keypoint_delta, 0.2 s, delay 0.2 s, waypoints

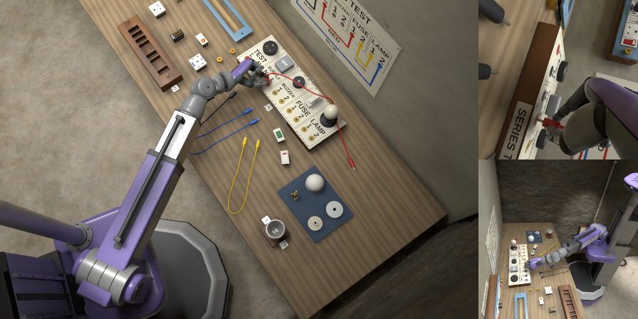R 8 1322 674, 86 48 -16, 20 -3 98, 0, tips 16 39 122, 16 62 122, 7 33 73, -8 29 66, -17 31 58. Base. Camera 1391, -5 96 29, 100 6 0

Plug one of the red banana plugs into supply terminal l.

R502508499498502498500501507t503520492i504480494m500500498r500500498l501500500 B500500500
